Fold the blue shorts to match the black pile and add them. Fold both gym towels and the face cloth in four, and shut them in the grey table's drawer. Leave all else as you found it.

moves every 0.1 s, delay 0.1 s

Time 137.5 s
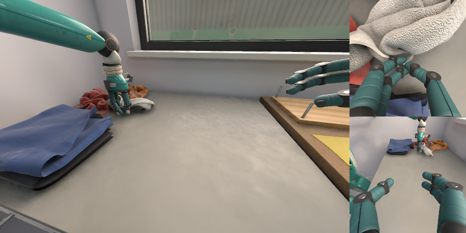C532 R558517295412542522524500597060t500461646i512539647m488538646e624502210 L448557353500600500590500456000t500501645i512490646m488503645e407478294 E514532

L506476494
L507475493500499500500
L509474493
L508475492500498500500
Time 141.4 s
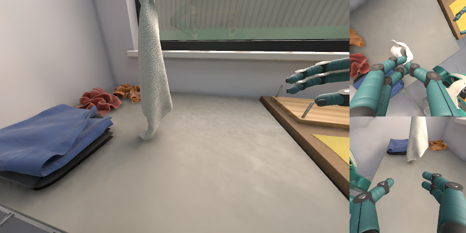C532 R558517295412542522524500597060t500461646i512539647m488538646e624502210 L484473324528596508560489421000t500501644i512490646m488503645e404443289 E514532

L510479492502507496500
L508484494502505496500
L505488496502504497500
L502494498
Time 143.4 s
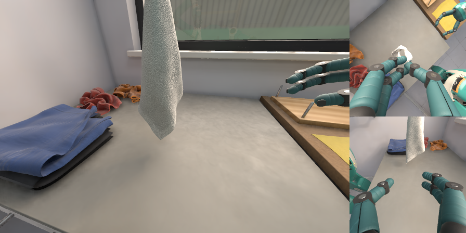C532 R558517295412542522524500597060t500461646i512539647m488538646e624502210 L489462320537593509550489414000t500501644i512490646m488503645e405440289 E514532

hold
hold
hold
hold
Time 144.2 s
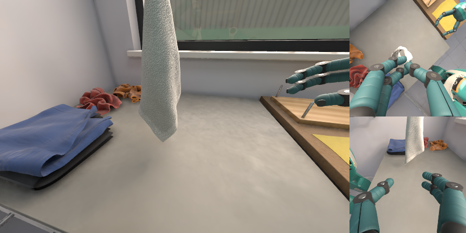C532 R558517295412542522524500597060t500461646i512539647m488538646e624502210 L489462320537593509550489414000t500501644i512490646m488503645e405440289 E514532

hold
hold
hold
hold
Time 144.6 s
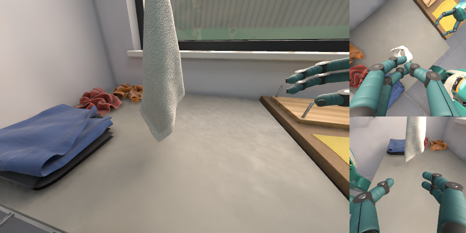C532 R558517295412542522524500597060t500461646i512539647m488538646e624502210 L489462320537593509550489414000t500501644i512490646m488503645e405440289 E514532

hold
hold
hold
hold
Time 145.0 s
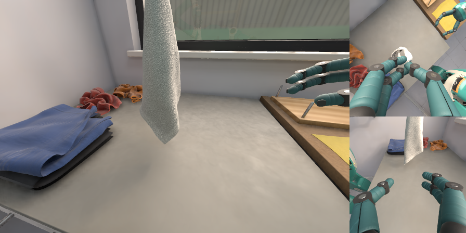C532 R558517295412542522524500597060t500461646i512539647m488538646e624502210 L489462320537593509550489414000t500501644i512490646m488503645e405440289 E514532

hold
hold
hold
hold
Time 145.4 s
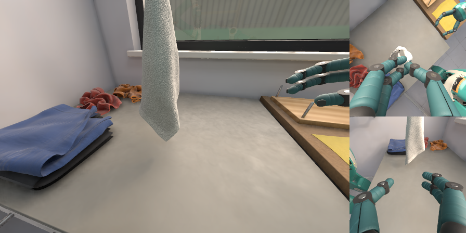C532 R558517295412542522524500597060t500461646i512539647m488538646e624502210 L489462320537593509550489414000t500501644i512490646m488503645e405440289 E514532

hold
hold
hold
hold
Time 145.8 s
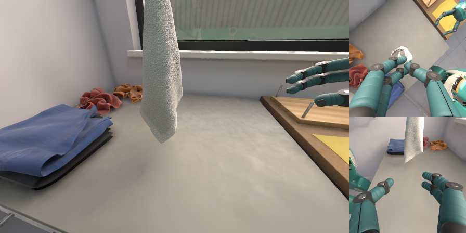C532 R558517295412542522524500597060t500461646i512539647m488538646e624502210 L489462320537593509550489414000t500501644i512490646m488503645e405440289 E514532

hold
hold
hold
hold
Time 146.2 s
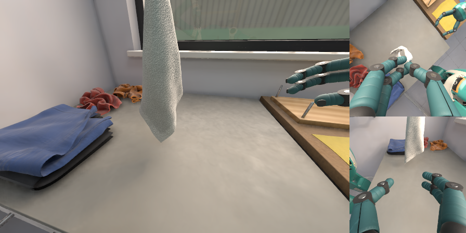C532 R558517295412542522524500597060t500461646i512539647m488538646e624502210 L489462320537593509550489414000t500501644i512490646m488503645e405440289 E514532

L500500500499497500500
L500500501498494500500
L500500501498492499500
L500500500497489499500
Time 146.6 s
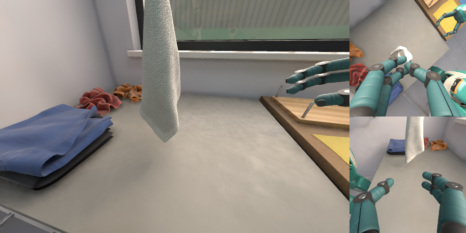C532 R558517295412542522524500597060t500461646i512539647m488538646e624502210 L489462320536593509553487416000t500501644i512490646m488503645e405440289 E514532

L500500500495486499500
L500499501495484499500
L501499501495483499500e501493497
L500499501495482499500
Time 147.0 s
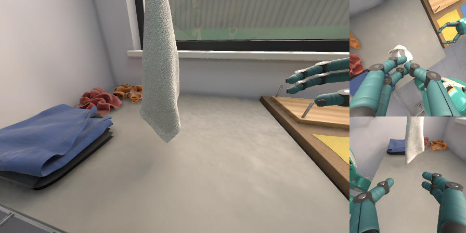C532 R558517295412542522524500597060t500461646i512539647m488538646e624502210 L489462320536593510568481429000t500501644i512490646m488503645e405439289 E514532

L500499500494482499500
L500502501494483499500
L501500501495483499500t500472480
L500499501495483499500
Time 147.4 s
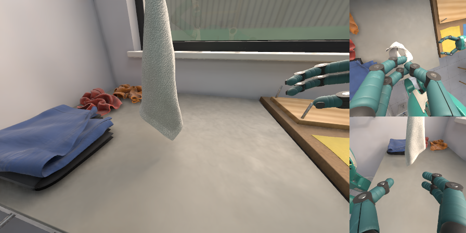C532 R558518295412542522524500597060t500461646i512539647m488538646e624503210 L489463320534593511584475451000t500501644i512490646m488503645e405438288 E514532

L500499500495483499500
L500500500495483499500
L500500501495483499500
L500500501495482499500
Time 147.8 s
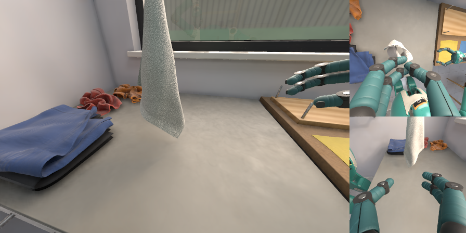C532 R558518295412542522524500597060t500461646i512539647m488538646e624502210 L489462321532594513593471476000t500501644i512490646m488503645e406436288 E514532

L500500501495482499500
L501499500495483499500
L501499500495483499500
L500500501495482499500
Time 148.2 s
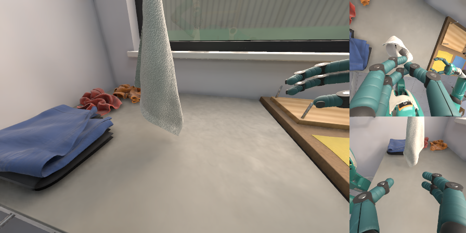C532 R558518295412542522524500597060t500461646i512539647m488538646e624502210 L489462321530594514595469503000t500500644i512490646m488503645e407435287 E514532

L500500501495482499500
L500500501496483499500
L500500500496483499500
L500500500495483499500e502493498
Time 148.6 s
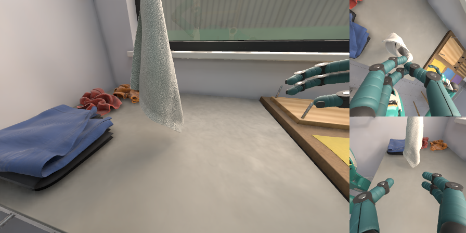C532 R558518295412542522524500597060t500461646i512539647m488538646e624502210 L490462321528595515590469530000t500500644i512490646m488503645e408434287 E514532

L501500501495482499500
L501499501496482499500
L500499500497483498500
L500500501497483498500
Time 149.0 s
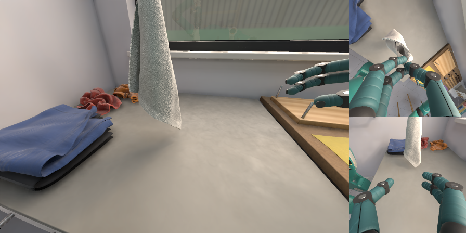C532 R558517295412542522524500597060t500461646i512539647m488538646e624502210 L490462322526595515578470554000t500500644i512490646m488503645e409431287 E514532

L500500501496482498500
L500500500496482498500
L500500500497482498500
L500500501497483498500
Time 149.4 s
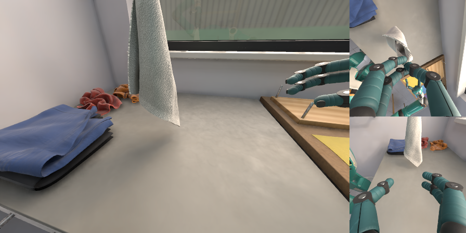C532 R558517295412542522524500597060t500461646i512539647m488538646e624502210 L490462322525596516560472575000t500500644i512490646m488503644e409430286 E514532

L500499501497483498500
L501500500497482498500
L501500500497482498500
L500500500497483498500
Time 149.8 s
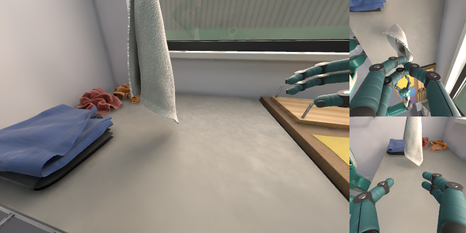C532 R558517295412542522524500597060t500461646i512539647m488538646e624502210 L490462322523596518538474589000t500500644i512490646m488503644e409429286 E514532

L500500500497483498500
L500500500497483498500
L500500500497484499500i500524488
L500500500498487499500
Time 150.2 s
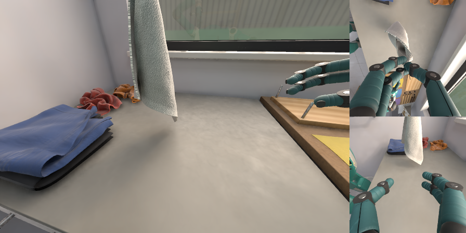C532 R558517295412542522524500597060t500461646i512539647m488538646e624502210 L490462322521596519513478597000t500500644i512490646m488503644e410428286 E514532

L501500501499490499500
L500500501499493499500
hold
hold
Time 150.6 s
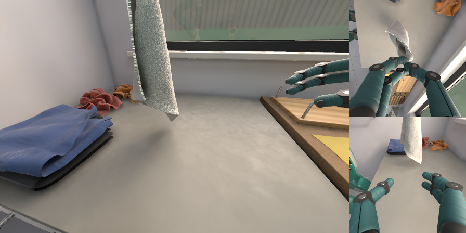C532 R558517295412542522524500597060t500461646i512539647m488538646e624502210 L490462323519596520497480598000t500500644i512490646m488503644e411427286 E514532

hold
L500499500500499500500
hold
L500500500500500500500
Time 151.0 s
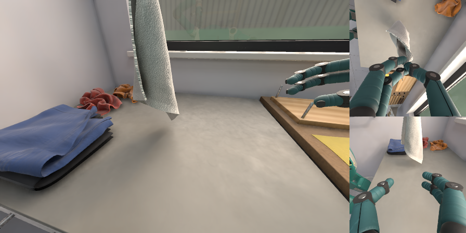C532 R558517295412542522524500597060t500461646i512539647m488538646e624502210 L490462323519596520496480598000t500500644i512490646m488503644e411427286 E514532

hold
hold
hold
hold
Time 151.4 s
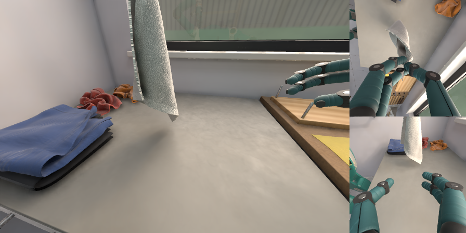C532 R558517295412542522524500597060t500461646i512539647m488538646e624502210 L490462323519596520496480598000t500500644i512490646m488503644e411427286 E514532

R494500500500500501500t500504500i500496500m500496500 L500500500500499500500
R488500500501501502500t500512500i500488500m500488500 L500500500499497499500
R481501500501502503500t500512500i500488500 L500500500499495499500
R475501501502503505500t500503500i500498500m500498500e497508498 L500500500499494499500e500496498
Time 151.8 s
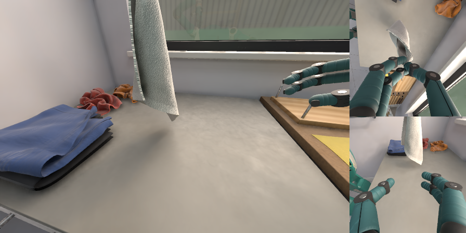C532 R556517295411541522525500597053t500465646i512535647m488535647e624503210 L490462323519596520494481598000t500500644i512490646m488503644e411427286 E514532

R468501501503504506500t500514497i500489498m500490498e495511499 L500499499499493498500
R464501501503505506500t500503499i500498499m500498499 L500499499498491498500
R461501501502505507500t500515496i500488498m500488498 L500500499498490498500
R461502501502505508500t500497501i500500501m500500501 L500500500498491498500
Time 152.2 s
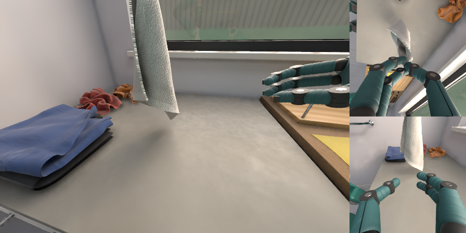C532 R543517296410533529530499595031t500477644i512525646m488525646e621508210 L490462322519596520483483597000t500500644i512490646m488503644e411426285 E514532

R461502501503505507500 L500499500498491498500
R461501501503505507500 L500499500498491498500
R461501501503505507500 L500500500498491498500
R462502501503505507500 L500500500498491498500
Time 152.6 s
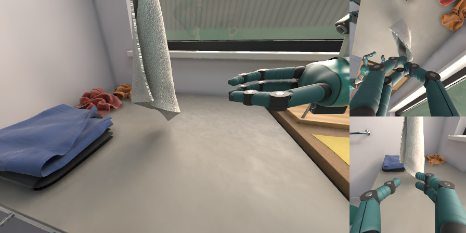C532 R526518296409522536537499593032t500475645i512524647m488524646e616516211 L490462322519596520469487594000t500500644i512490646m488503644e411426285 E514532

R466502500502504506500 L500500500499491498500
R472501500502504505500 L500499500499493499500
R478500500502503504500 L500500500499495499500
R485501500501502503500 L500500500499496499500
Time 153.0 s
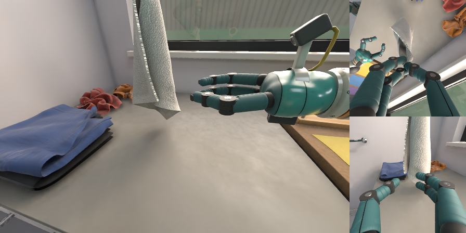C532 R511518297410512543543499590033t500475645i512525647m488525646e609522214 L490462322519596520457490590000t500500644i512490646m488503644e411425285 E514532

R492501501 L500500500
hold
R500500500
hold
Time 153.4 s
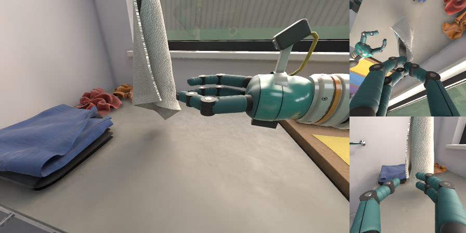C532 R507518297411509544545500589033t500475645i512525647m488525646e607524215 L490462322519596520454491588000t500500644i512490646m488503644e411425285 E514532

hold
hold
hold
hold
hold
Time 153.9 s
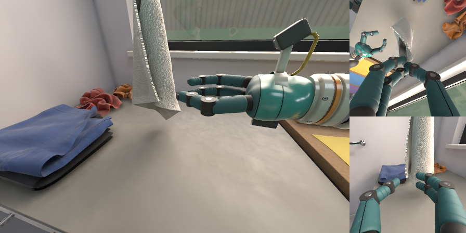C532 R507518297411509544545500589033t500475645i512525647m488525646e607524215 L490462322519596520454491588000t500500644i512490646m488503644e411425285 E514532

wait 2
R498500501e500498503
R495501502e499498505
R491501504e496500507
R488501505e493501510
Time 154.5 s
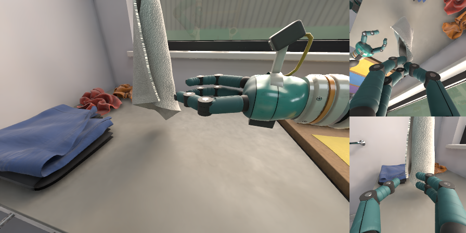C532 R506518298411509545545500589033t500475645i512525647m488525646e607523216 L490462322519596520454491588000t500500644i512490646m488503644e411425284 E514532

R485501506e492501512
R484502507e491502513
R483503507e489502513
R483503508e488502513
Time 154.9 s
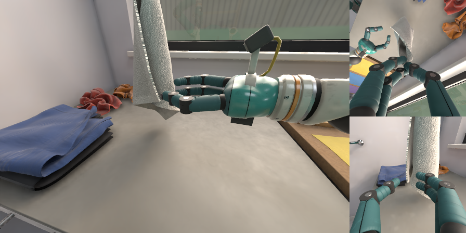C532 R499519300411509544545500590033t500475645i512525647m488525646e604524221 L490462322519596520454491588000t500500644i512490646m488503644e411425285 E514532

R482501507e488502513
R483502507e488503512
R485502506e488503510
R487501506e490502508
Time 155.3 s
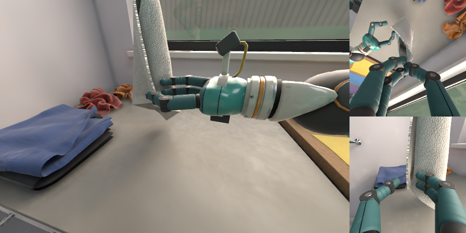C532 R492520303411509544545500590033t500475645i512525647m488525646e598525226 L490462322519596520454491588000t500500644i512490646m488503644e411425285 E514532

R490501504
R493501503
R497501502
hold
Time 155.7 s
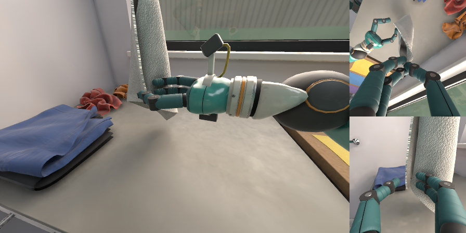C532 R488520305411509544545500590033t500475645i512525647m488525646e595526229 L490462322519596520454491588000t500500644i512490646m488503644e411425284 E514532

hold
hold
hold
hold
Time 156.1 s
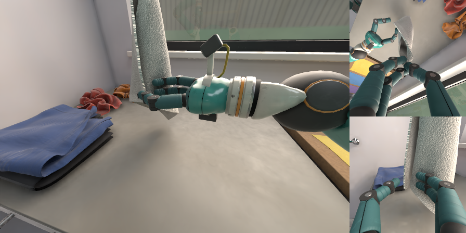C532 R488520305411509544545500589033t500475645i512525647m488525646e594526229 L490462322519596520454491588000t500500644i512490646m488503644e411425284 E514532

hold
hold
hold
hold
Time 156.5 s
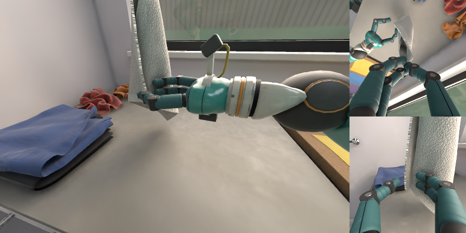C532 R488520305411509544545500589033t500475645i512525647m488525646e594526229 L490462322519596520454491588000t500500644i512490646m488503644e411425284 E514532

hold
hold
hold
hold
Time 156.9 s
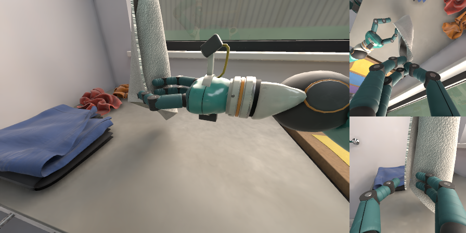C532 R488520305411509544545500589033t500475645i512525647m488525646e594526229 L490462322519596520454491588000t500500644i512490646m488503644e411425284 E514532

hold
hold
hold
hold
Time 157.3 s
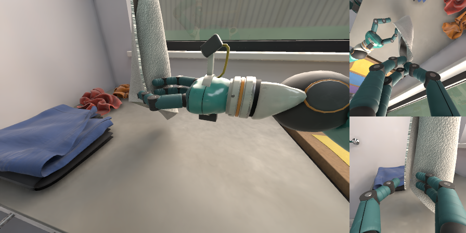C532 R488520305411510544545500589033t500475645i512525647m488525646e594526229 L490462322519596520454491588000t500500644i512490646m488503644e411425284 E514532

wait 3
Ri500499500m500499500
R498500499t500504500i500495500m500495500
R496500499
R496501499t500504500i500495500m500495500
R496501499t500504500i500495500m500495500
